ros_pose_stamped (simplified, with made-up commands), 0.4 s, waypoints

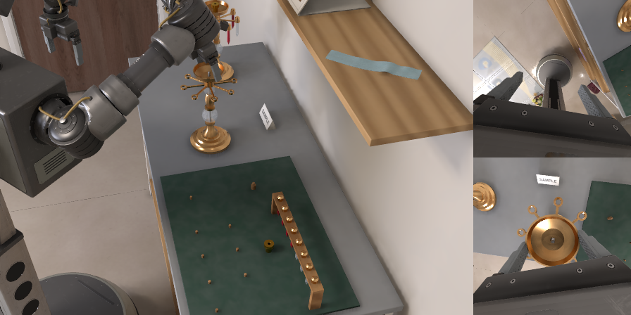R 634 -216 298, 24 -9 -97, -37 -93 0, 96. L 368 120 364, 0 0 -100, 0 -100 0, 110. Base. Camera -570 -1138 1312, 61 41 -68, 57 -82 1
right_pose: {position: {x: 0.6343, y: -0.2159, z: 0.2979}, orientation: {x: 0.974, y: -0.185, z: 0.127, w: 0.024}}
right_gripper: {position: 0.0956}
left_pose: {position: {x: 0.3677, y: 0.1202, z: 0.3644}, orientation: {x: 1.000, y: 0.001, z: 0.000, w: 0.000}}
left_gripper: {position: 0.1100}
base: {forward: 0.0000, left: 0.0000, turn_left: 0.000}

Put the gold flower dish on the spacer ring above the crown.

right_pose: {position: {x: 0.6345, y: -0.2159, z: 0.2977}, orientation: {x: 0.974, y: -0.185, z: 0.127, w: 0.024}}
right_gripper: {position: 0.1096}
left_pose: {position: {x: 0.3678, y: 0.1204, z: 0.3643}, orientation: {x: 1.000, y: 0.001, z: 0.000, w: 0.000}}
